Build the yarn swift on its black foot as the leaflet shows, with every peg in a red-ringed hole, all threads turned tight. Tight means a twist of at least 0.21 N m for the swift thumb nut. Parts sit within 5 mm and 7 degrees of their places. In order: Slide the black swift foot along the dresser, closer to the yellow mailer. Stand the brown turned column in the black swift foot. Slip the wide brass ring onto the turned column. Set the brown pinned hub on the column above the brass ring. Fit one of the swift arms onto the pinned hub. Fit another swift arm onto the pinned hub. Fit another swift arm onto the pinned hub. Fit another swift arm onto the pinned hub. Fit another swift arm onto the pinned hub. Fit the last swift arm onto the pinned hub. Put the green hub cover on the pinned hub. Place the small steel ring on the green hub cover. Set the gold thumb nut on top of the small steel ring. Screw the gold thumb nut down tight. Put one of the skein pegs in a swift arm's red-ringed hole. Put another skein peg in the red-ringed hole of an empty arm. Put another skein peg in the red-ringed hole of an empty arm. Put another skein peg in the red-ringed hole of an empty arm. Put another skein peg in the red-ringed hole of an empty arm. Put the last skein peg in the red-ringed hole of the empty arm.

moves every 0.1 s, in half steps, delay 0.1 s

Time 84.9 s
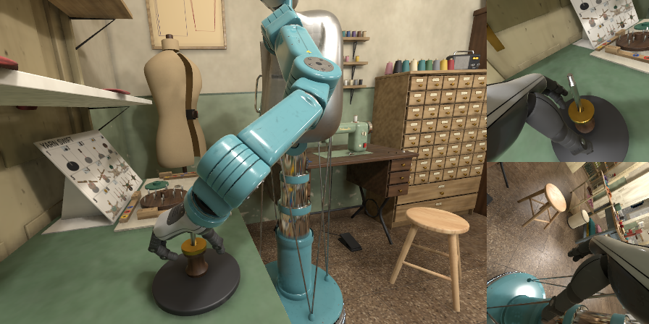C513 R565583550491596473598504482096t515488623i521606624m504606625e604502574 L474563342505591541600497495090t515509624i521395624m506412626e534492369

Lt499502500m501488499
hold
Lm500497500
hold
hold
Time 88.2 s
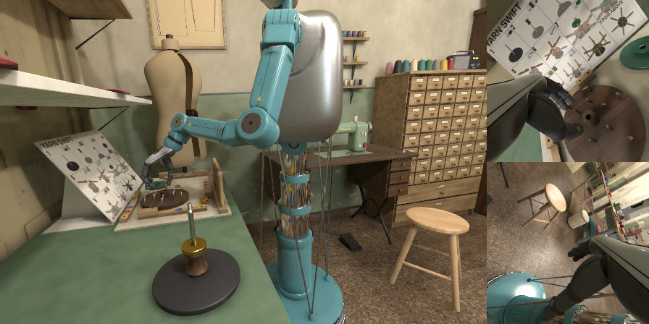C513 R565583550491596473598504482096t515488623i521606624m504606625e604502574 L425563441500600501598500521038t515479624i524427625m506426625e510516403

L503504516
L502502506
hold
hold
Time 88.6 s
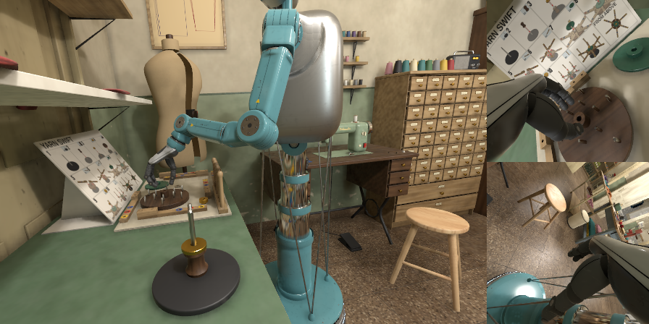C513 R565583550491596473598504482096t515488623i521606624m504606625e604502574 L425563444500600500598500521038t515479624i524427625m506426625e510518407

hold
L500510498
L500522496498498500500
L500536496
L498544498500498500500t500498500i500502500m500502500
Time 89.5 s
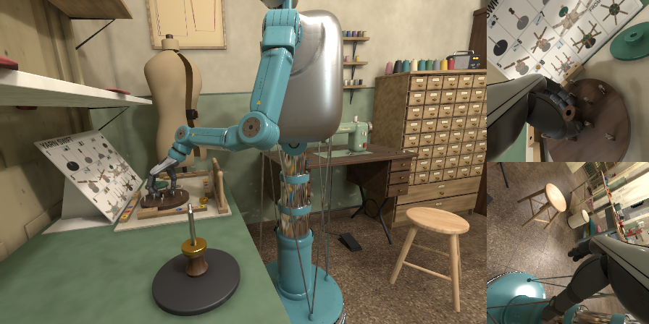C513 R565583550491596473598504482096t515488623i521606624m504606625e604502574 L425574444500600500597500523030t515476624i524432625m506430625e511519410

Lt501489498i500505499m500505499
Lt501483495i499508498m500508497
Lt502483495i499508498m500508497
Lt502485496i499507499
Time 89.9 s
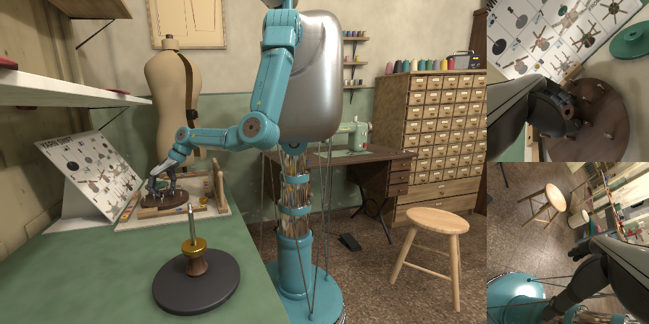C513 R565583550491596473598504482096t515488623i521606624m504606625e604502574 L425574444500600500597500523022t515471623i523434625m506434624e511519410

Li499507498m500505499
Li499508498
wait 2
L500490498
L500476498
L504450490500498500500t502484496i499509498m500507499
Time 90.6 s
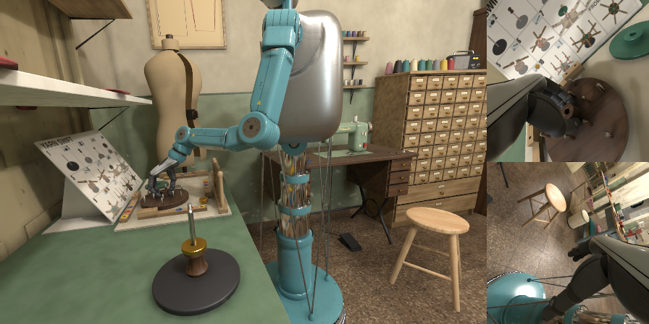C513 R565583550491596473598504482096t515488623i521606624m504606625e604502574 L425572444500600500597500523020t515470624i523435625m506435624e511519409

L513430476500496500500
L526428449500492500500e516486449
L536436427500490500500e530480437
L543446415498488500500e540476433
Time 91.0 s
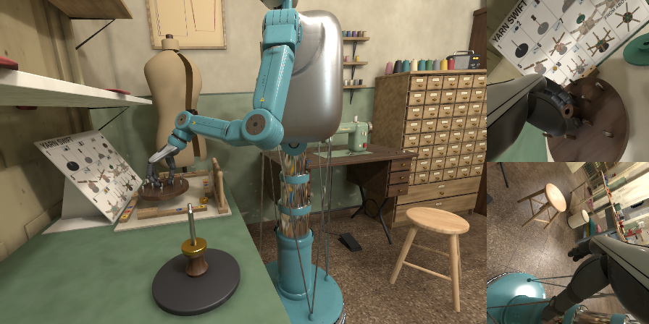C513 R565583550491596473598504482096t515488623i521606624m504606625e604502574 L429560436500600500596500527020t516470624i524435625m507435625e513517403

L545450411498486500500
L547452410500484498500
L545452411500486500500
L545452409500486500500
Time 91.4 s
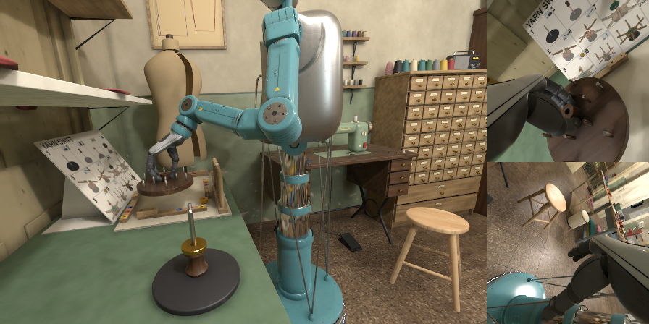C513 R565583550491596473598504482096t515488623i521606624m504606625e604502574 L440548415500600500593500537020t516470624i524435625m507435625e525510386

L547452408498486500500
L547454410498486498500
L547454410500486498500
L545456409500484500500
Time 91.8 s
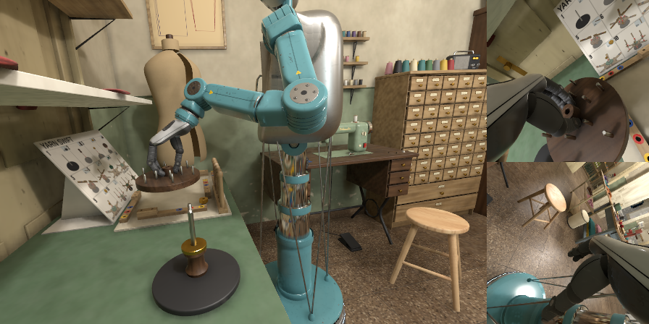C513 R565583550491596473598504482096t515488623i521606624m504606625e604502574 L448539398500600500589500545020t516470624i524435625m507435625e534503378

L547458406498484500500
L549464406498486500500
L549470404498486500500
L549478402498484498500
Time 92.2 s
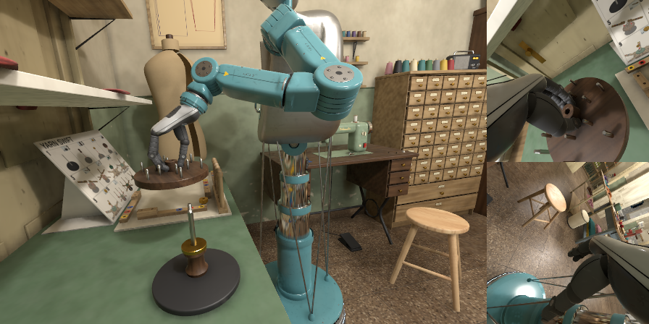C513 R565583550491596473598504482096t515488623i521606624m504606625e604502574 L458531379499600500584501554020t516470624i524435625m507435625e548496375

L549484402498484498500e552476502
L549492404500486500500t501485495m499507497e548478506
L549498406500486500500e542484509
L541506421498488500500e530490509
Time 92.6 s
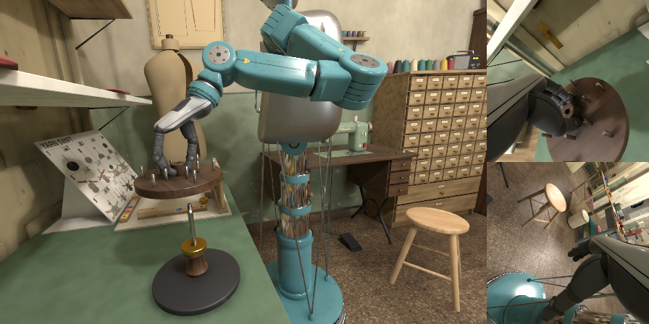C513 R565583550491596473598504482096t515488623i521606624m504606625e604502574 L469529358500600500578500563020t515470624i524435625m506435625e559491376

L530512441498492500500e520494507
L517516467498494500500e510500508
L508520488
L500514498
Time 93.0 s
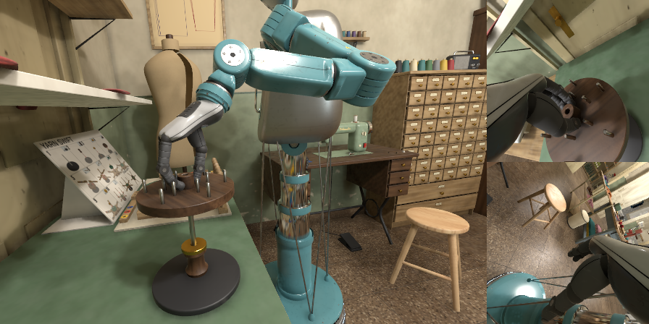C513 R565583550491596473598504482096t515488623i521606624m504606625e604502574 L474532347500600499574500567020t515470624i524435625m506435625e564490377

hold
L500500500
hold
hold
hold
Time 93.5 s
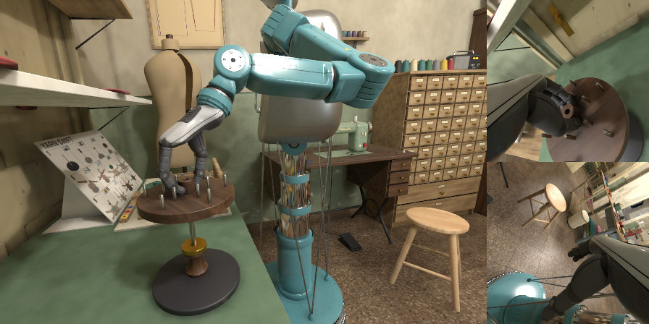C513 R565583550491596473598504482096t515488623i521606624m504606625e604502574 L474533347500600499574501567020t515470624i524435625m506435625e564491378

L500500502
L500504500
L500506500
L502508500
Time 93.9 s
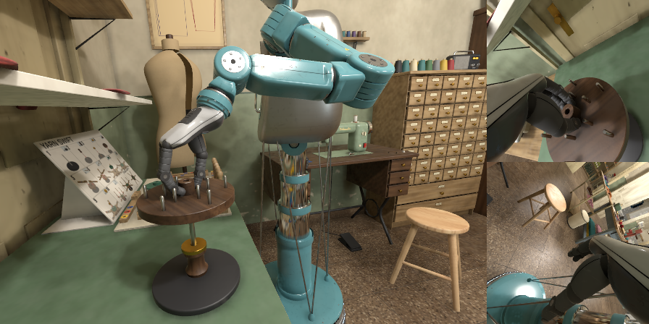C513 R565583550491596473598504482096t515488623i521606624m504606625e604502574 L474534347500600499574501568020t515470624i524435625m506435625e564491378

L502510500
L500508500
L500504500
hold
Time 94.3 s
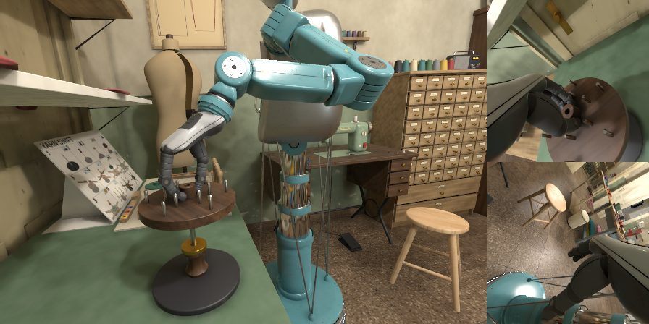C513 R565583550491596473598504482096t515488623i521606624m504606625e604502574 L474536347500600499574501567020t515470624i524435625m506435625e564492379

hold
L500498502
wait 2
L500504500
L500510500
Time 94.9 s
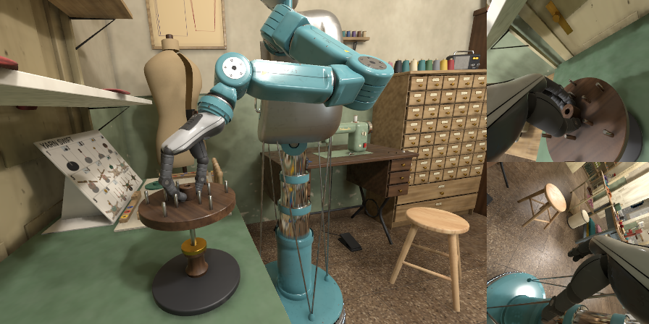C513 R565583550491596473598504482096t515488623i521606624m504606625e604502574 L474536347500600499574501567020t515470624i524435625m506435625e564492379

L500516500
L500518500
L500520500
L500528500
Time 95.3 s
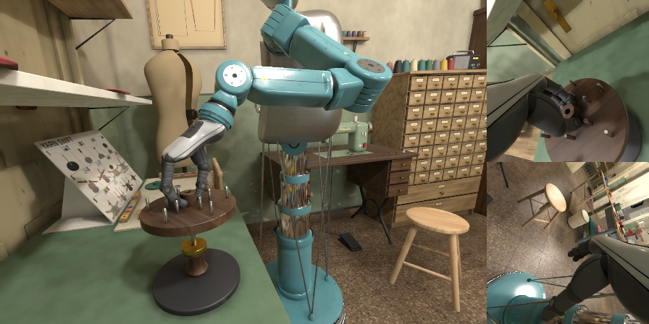C513 R565583550491596473598504482096t515488623i521606624m504606625e604502574 L475540347500600499574501568020t515470624i524435625m506435625e564493380

L500540502
L500552502
L500554502
L500548502
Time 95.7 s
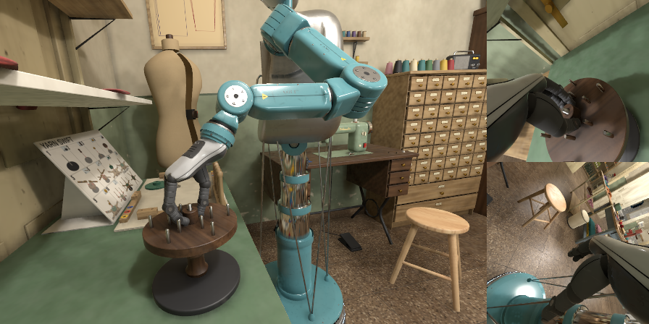C513 R565583550491596473598504482096t515488623i521606624m504606625e604502574 L475550347500600499574501568020t515470624i524435625m506435625e563496382

L500532502
L500520500t501489497i499507498m500505498
Lt500496499i500502499m500502499
Lt500501500i500499500m500499500
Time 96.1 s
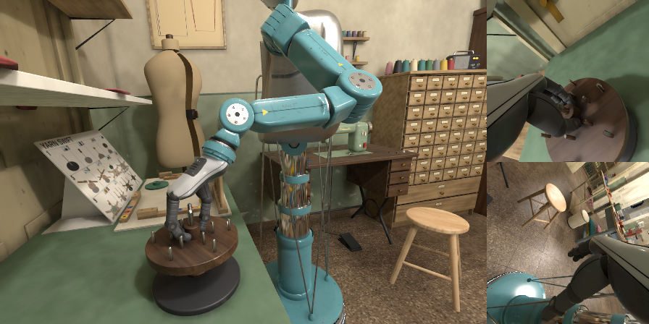C513 R565583550491596473598504482096t515488623i521606624m504606625e604502574 L474556347500600499574501567020t515470624i524435625m506435625e562499384

L500500502t500501500i500498500
Lt500501500i500498500m500498500
Lt500502500i500497500m500498500
Lt500506500i500494500m500494500
Lt500506500i500493500m500494500
Lt500505500i500493500m500496500
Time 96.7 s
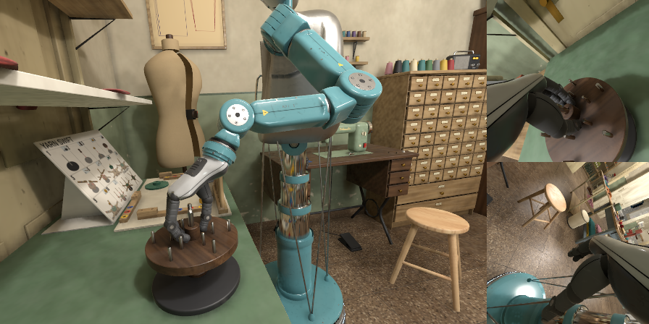C513 R565583550491596473598504482096t515488623i521606624m504606625e604502574 L475556347500600499574501568027t515474624i523432625m506431625e562499384

Li501493500m500499500
hold
hold
Li501497501
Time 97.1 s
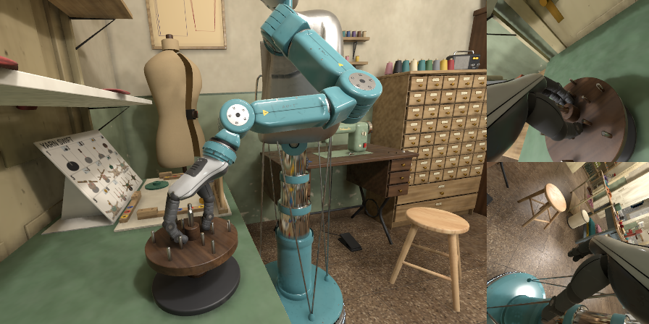C513 R565583550491596473598504482096t515488623i521606624m504606625e604502574 L475556347500600499574501568037t515478624i523426625m506427625e562499385

Li501498501m500501500
Lm501500500
Lt501496500i500502500m500502500
L500494500t501500500i500504499m500500501
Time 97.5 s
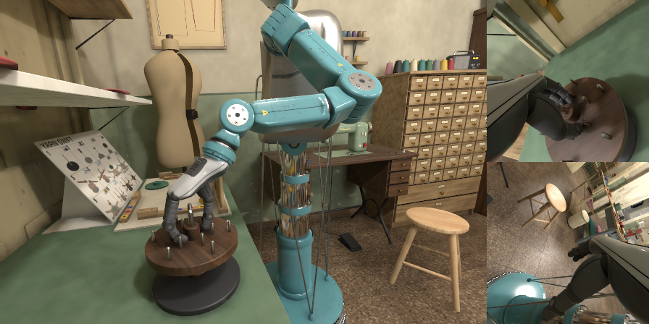C513 R565583550491596473598504482096t515488623i521606624m504606625e604502574 L474556347500600499574501568038t515478624i524424626m507428625e562499384

L500482500t500501500i500504499
L494464502t500499500i500506500m500503500e503484484
L486446504500502500500t500496500i500501500m500503499
L464450513500504500500t501489498i499503500m500506498
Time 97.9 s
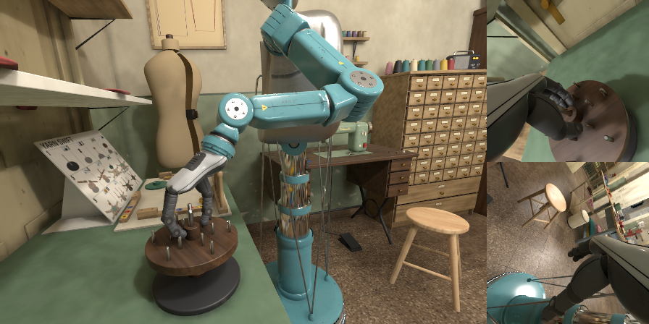C513 R565583550491596473598504482096t515488623i521606624m504606625e604502574 L474552347500600499574501567034t515478624i524429625m506428626e563497383

L435474526498508502500t500499500i500501500m500501500
L411498539498510502500t500498500i500503500m500502500
L403512547498512502500t499504501i501500500m500499501
L404518555498512502500m500499500
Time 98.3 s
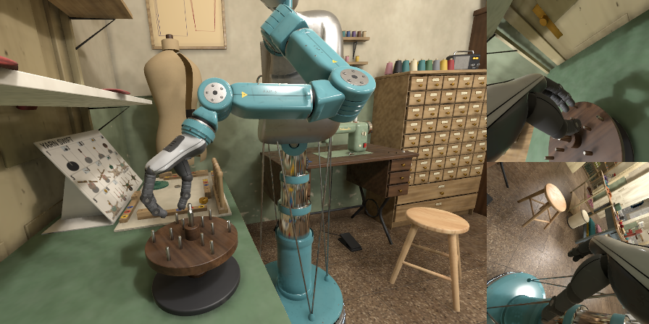C513 R565583550491596473598504482096t515488623i521606624m504606625e604502574 L462546352499600498577502564026t515473624i524431625m507432625e554498379

L408518565498514502500i500499500
L414518573498514504500
L420520579498514504500t500501500e432522516
L427522586500512504500e437524524
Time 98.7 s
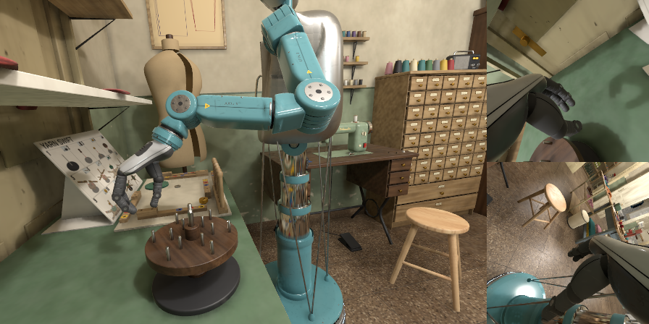C513 R565583550491596473598504482096t515488623i521606624m504606625e604502574 L442550366497600496583504556029t515475624i524431625m507431625e537504379

L433520592500512504500
L441520596500512504500
L447518600498514504500
L449520602498514504500
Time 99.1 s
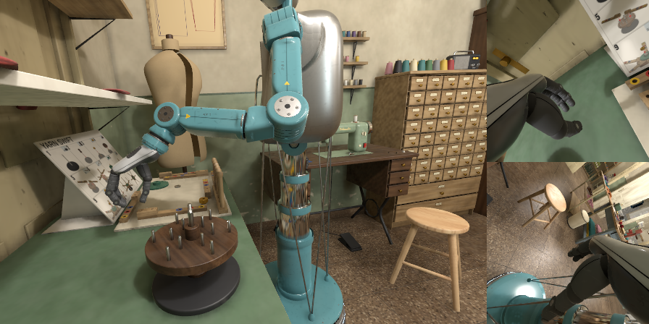C513 R565583550491596473598504482096t515488623i521606624m504606625e604502574 L427554385495600496587507548029t515475624i524431625m507431625e524509386

L451520602500512504500
L451520602500512504500
L451520604500512504500
L451520604500512504500
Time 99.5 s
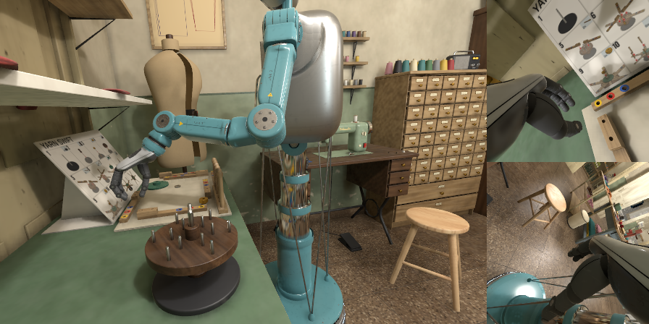C513 R565583550491596473598504482096t515488623i521606624m504606625e604502574 L417558406492600496591509540029t515475624i524431625m507431625e514515398

L451518602500512504500
L451520602498512504500
L453520602498512504500
L455518597500512504500
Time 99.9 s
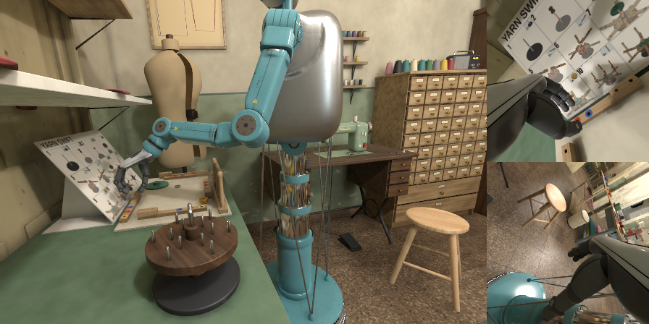C513 R565583550491596473598504482096t515488623i521606624m504606625e604502574 L406563428489599496594512532029t515475624i524431625m507431625e504517412

L459516587500512502500
L468512567500508502500e463486537
L479508543500506502500e473488517
L489504522e484492505
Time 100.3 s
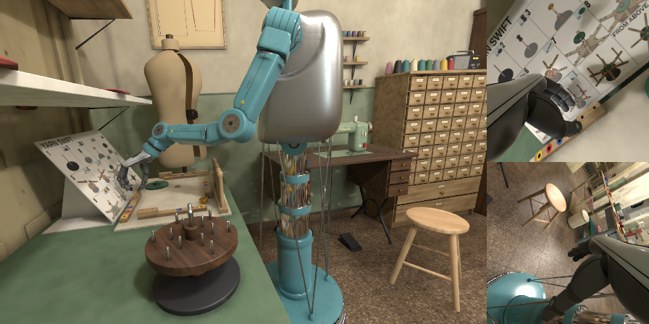C513 R565583550491596473598504482096t515488623i521606624m504606625e604502574 L398566446487599496596513524029t515475624i524431625m507431625e494515424

L496502510e490494496
Le496496492
L500502500
hold
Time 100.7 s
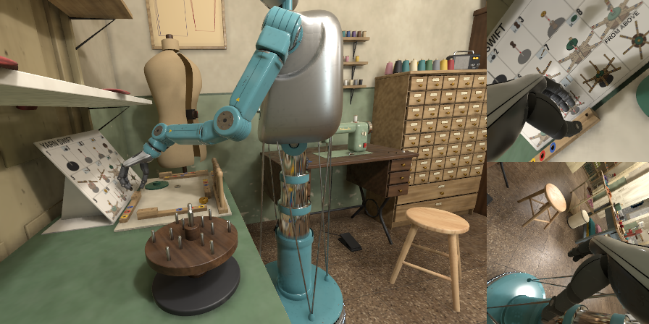C513 R565583550491596473598504482096t515488623i521606624m504606625e604502574 L396567450487599496596514523029t515475624i524431625m507431625e492514424

hold
hold
L500508500
L500518498
L500530500
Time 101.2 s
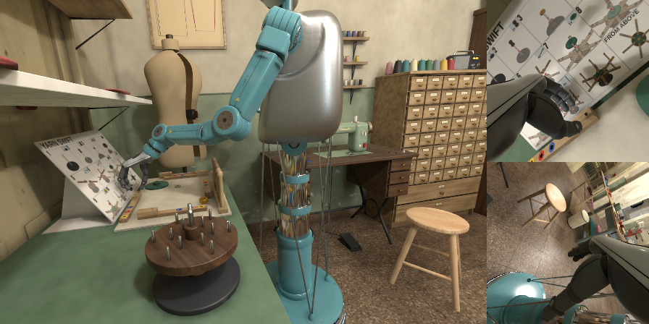C513 R565583550491596473598504482096t515488623i521606624m504606625e604502574 L396568449487599496596514523029t515475624i524431625m507431625e491514424

L500538500t500498500i500502500m500502500
L500532502i500501500m500501500
L500522500t501491498i500504499m500504499
L500512500t500497500i500503500m500503500
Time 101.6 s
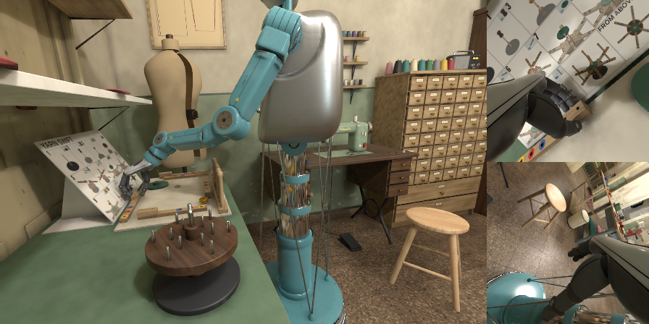C513 R565583550491596473598504482096t515488623i521606624m504606625e604502574 L396575450487599496596514523026t515473624i524432625m507432625e491513426

Lt500494499i500503500m500503499
Lt501487497i499506499m499506498
Lt502480493i499509497m499509496
hold
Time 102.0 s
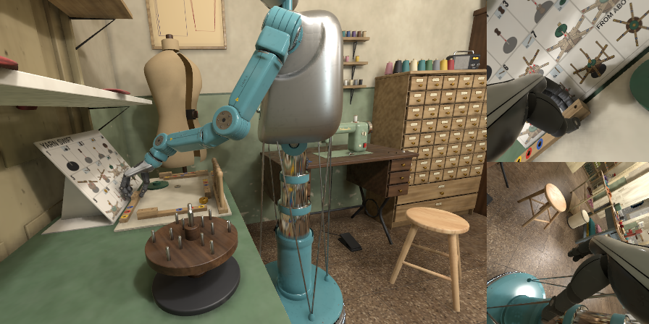C513 R565583550491596473598504482096t515488623i521606624m504606625e604502574 L396576450487599496596514523018t515468623i524435625m506435624e491513427

Lt502481493i499511497m500511496
hold
hold
Li498510497
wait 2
L500488500
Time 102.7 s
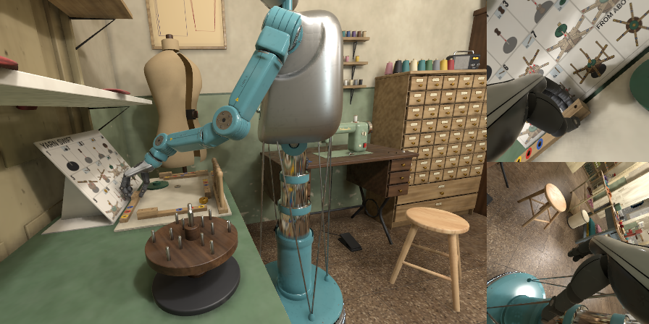C513 R565583550491596473598504482096t515488623i521606624m504606625e604502574 L396576450487599496596514523017t516467623i524436625m507436624e491513427

L502472498
L506446492
L513424482502498500500
L529418463502496500500
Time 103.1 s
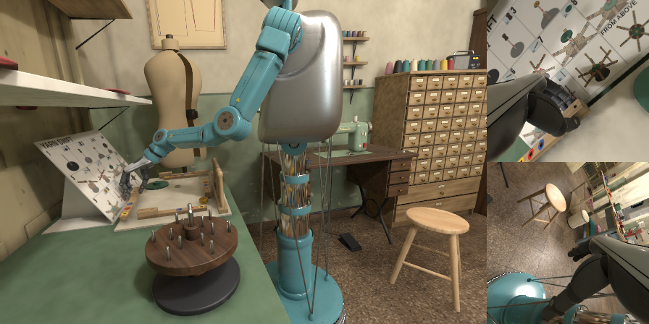C513 R565583550491596473598504482096t515488623i521606624m504606625e604502574 L397570449487599496596514523017t516468623i523436625m507436624e492514425

L542424443500492498500
L556442426500490496500e542504431
L563458418500490496500
L567466412500490496500
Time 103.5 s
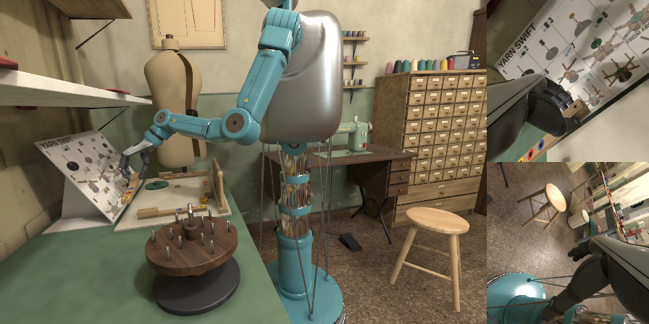C513 R565583550491596473598504482096t515488623i521606624m504606625e604502574 L405554438487599497595513528017t516468623i523436625m507436624e500516413

L567468412500488496500
L567468412500488496500
L567470412502488496500
L567470410502488496500
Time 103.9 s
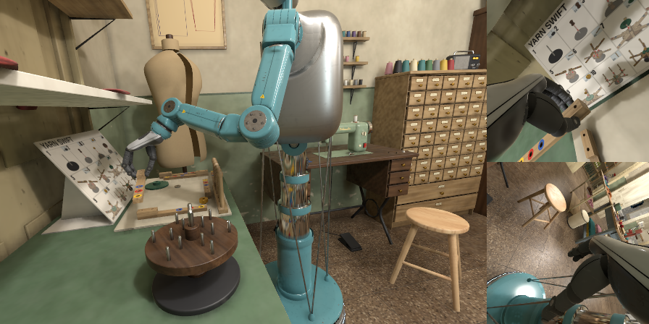C513 R565583550491596473598504482096t515488623i521606624m504606625e604502574 L419547420490599496593511535017t516468623i523436625m507436624e512515398

L567468410500488496500
L567468412500488496500e566466442
L567468412500488496500
L567468412500490496500
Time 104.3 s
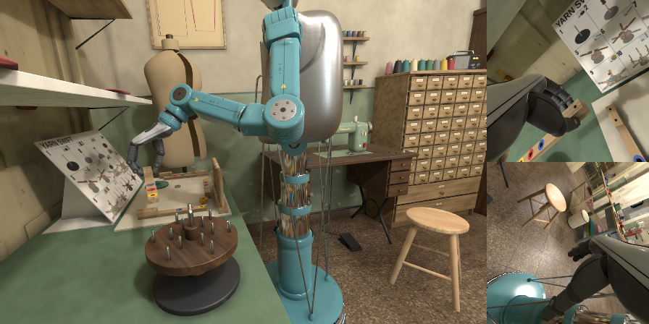C513 R565583550491596473598504482096t515488623i521606624m504606625e604502574 L434540401492600497590509543017t516468623i523436625m507436624e526509385

L567468412500490498500
L567472412500488498500
L567476412502488496500
L567480410502488496500
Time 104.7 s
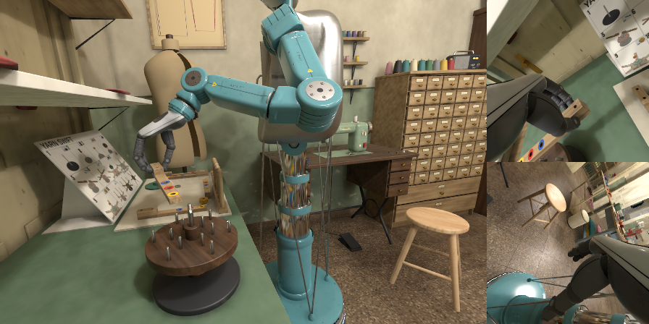C513 R565583550491596473598504482096t515488623i521606624m504606625e604502574 L448534382494600497587507550017t516468623i523436625m507436624e542502378

L569484410500488496500
L571490410500488496500
L571496410500490498500
L569502410500490498500
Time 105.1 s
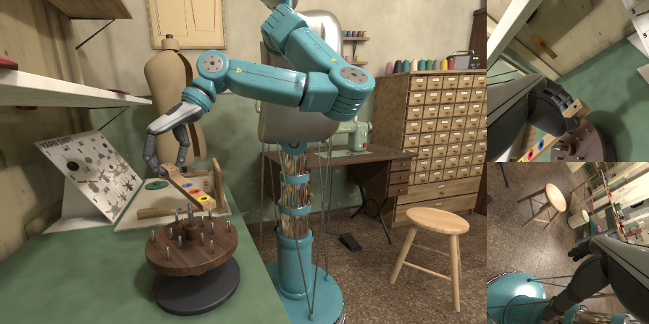C513 R565583550491596473598504482096t515488623i521606624m504606625e604502574 L463530363496600498582504557017t516468623i523436625m507436624e557496378

L569508410500488496500
L565520414502488496500e538476505
L560534422502490498500e524498515
L542554445500494498500e507528530
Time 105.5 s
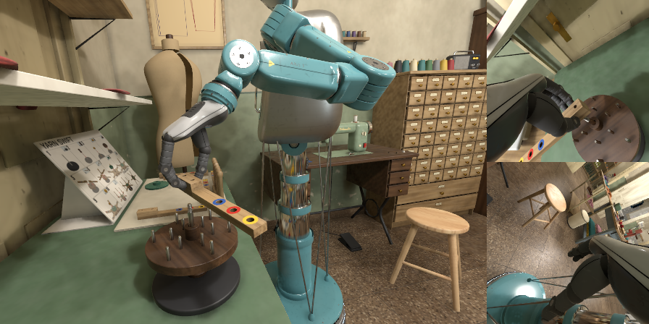C513 R565583550491596473598504482096t515488623i521606624m504606625e604502574 L477532344498600499578502563017t516468623i523436625m507436624e567491380

L523570471498496500500
L508560490t501481493m499509497
L502538498
L500518500
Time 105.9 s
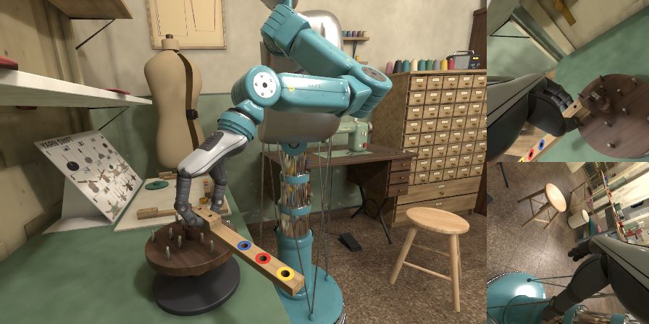C513 R565583550491596473598504482096t515488623i521606624m504606625e604502574 L483544336499600499576502566017t516468623i523436625m506436625e567496385

hold
L500502502
hold
hold
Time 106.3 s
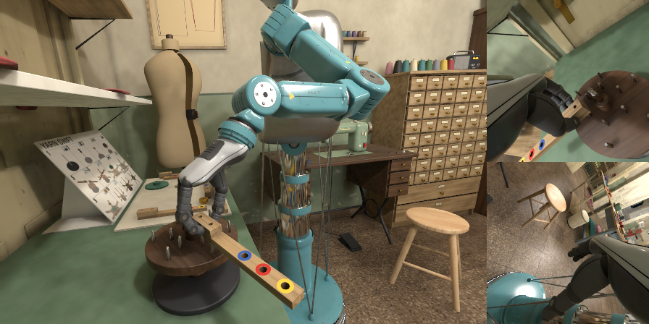C513 R565583550491596473598504482096t515488623i521606624m504606625e604502574 L483547336499600498575502566017t515467623i523436625m506436625e567497386

hold
L500498500498500500500
L500498500496502500500
L498498500492504502500
L498498500490504504500
